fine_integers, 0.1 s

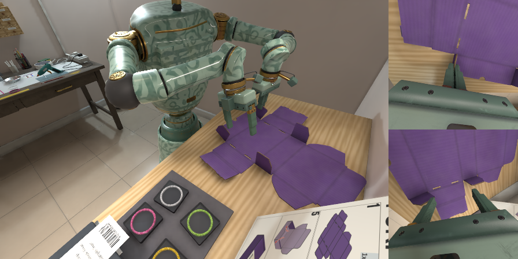R 553 -91 110, 30 0 -95, 95 -1 30, 86. L 483 122 69, -6 0 -100, -2 -100 0, 2. Base. Camera 830 -464 475, -64 44 -63, 61 79 -7
55327,-9111,10951,20664,20532,3155,8636,48336,12164,6866,-31399,275,876,185,0,0,0

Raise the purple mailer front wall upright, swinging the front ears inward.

55507,-9039,10890,20671,20539,3160,8636,50257,12100,6541,-30921,270,5344,0,6,10,0
